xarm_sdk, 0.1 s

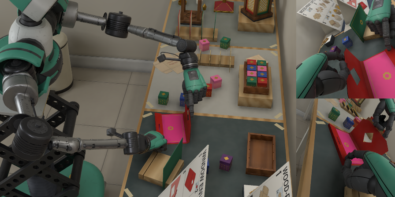R 479 -238 5, 12 17 -98, 55 81 21, 0, tips 33 78 95, 28 110 121, 6 40 64, -10 37 59, -22 37 54. L 616 -78 88, 3 -15 -99, -23 96 -15, 0, tips 32 -78 94, 29 -110 121, 5 -40 64, -10 -38 59, -22 -37 54. Base. Camera 506 -1488 1262, -3 78 -63, 100 2 -2
right.set_servo_cartesian([478.7, -238.2, 4.5, 167.7, 0.2, 145.4])
right.set_gripper_position(0)
right.move_thumb(33.1, 78.3, 94.6)
right.move_index(28.4, 109.6, 121.0)
right.move_middle(5.7, 40.3, 63.7)
right.move_ring(-9.6, 37.4, 58.5)
right.move_little(-21.9, 37.4, 54.4)
left.set_servo_cartesian([615.9, -78.4, 88.1, -171.5, -0.5, -166.7])
left.set_gripper_position(0)
left.move_thumb(32.3, -78.1, 94.5)
left.move_index(29.0, -109.8, 121.3)
left.move_middle(5.4, -40.2, 64.3)
left.move_ring(-9.9, -37.8, 58.9)
left.move_little(-21.9, -37.1, 54.4)
base.move(0.0, 0.0, 0.0)

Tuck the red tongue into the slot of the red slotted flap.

right.set_servo_cartesian([478.8, -238.3, 4.9, 167.9, 0.3, 145.4])
right.move_thumb(33.2, 77.8, 95.1)
right.move_index(28.8, 108.3, 122.1)
right.move_middle(5.6, 39.6, 63.8)
right.move_ring(-9.7, 37.4, 58.4)
right.move_little(-21.6, 37.6, 54.1)
left.set_servo_cartesian([591.0, -80.4, 82.4, -171.9, -0.4, -166.8])
left.move_thumb(33.1, -77.9, 94.4)
left.move_index(29.1, -109.8, 121.3)
left.move_middle(5.4, -40.8, 64.1)
left.move_ring(-10.0, -37.1, 58.8)
left.move_little(-22.4, -37.3, 55.1)
base.move(0.0, 0.1, 0.0)
